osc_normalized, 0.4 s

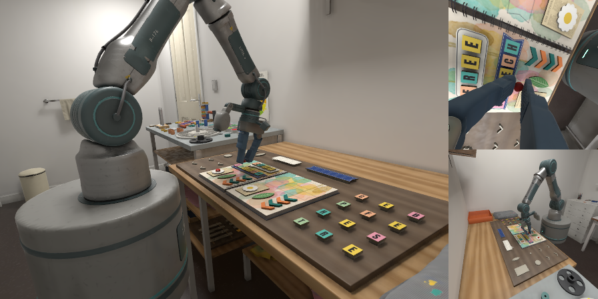R 391 228 75, -28 -8 -96, -91 -29 29, 16. Camera 186 -606 319, 17 96 -23, 98 -19 -7

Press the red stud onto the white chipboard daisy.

[-0.087, -0.539, -0.013, 0.004, -0.033, 0.011, 0.74]
